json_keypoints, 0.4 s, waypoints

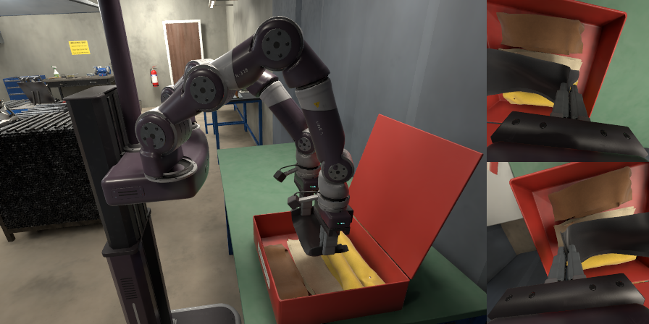R 429 -328 160, -1 1 -100, 0 100 1, 8. L 429 -158 159, -1 2 -100, 0 100 2, 7. Base. Camera 177 -837 631, 10 91 -40, 99 -12 -4
{"right": {"points": [429.9, -329.2, 279.7, 428.8, -342.3, 159.6, 428.9, -314.4, 159.8]}, "left": {"points": [430.3, -160.9, 279.0, 429.4, -144.7, 159.3, 429.3, -171.9, 158.7]}, "base": [0.0, 0.0, 0.000]}

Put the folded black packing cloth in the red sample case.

{"right": {"points": [432.5, -330.6, 216.1, 431.7, -343.6, 96.1, 431.8, -317.5, 96.1]}, "left": {"points": [431.3, -160.8, 213.5, 430.8, -146.6, 93.7, 430.7, -171.2, 93.3]}}
